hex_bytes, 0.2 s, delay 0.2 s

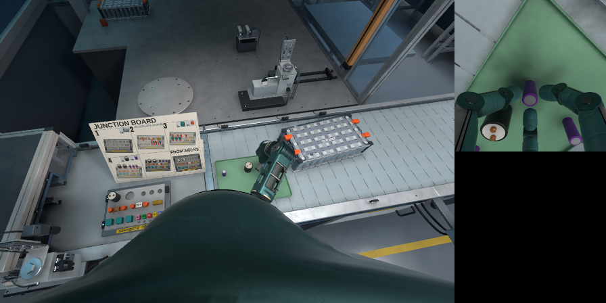R 170 804 388, 0 100 0, 30 0 -95, 27, tips 0 -21 153, 19 11 152, -19 11 153. Base. Camera 855, 0 87 50, 100 0 0

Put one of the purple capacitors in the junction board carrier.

8007FE804800800800D21800800800800800800800800800800800800
